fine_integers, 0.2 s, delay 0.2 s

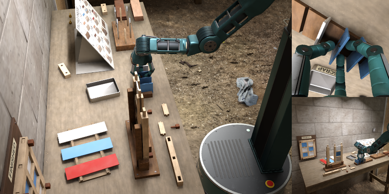R 580 -90 862, 0 -8 -100, -8 99 -8, 25, tips 0 -21 153, 18 10 153, -18 10 152. Base. Camera 662 1165 1926, -6 -72 -70, -100 9 -2
57983,-9028,86163,1212,-31320,1310,2522,0,-2130,15255,1803,1041,15255,-1784,1030,15213,0,0,0

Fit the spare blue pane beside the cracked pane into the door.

57990,-9026,87574,1212,-31319,1310,2663,0,-2154,15256,1889,1098,15263,-1874,1089,15220,4,0,4
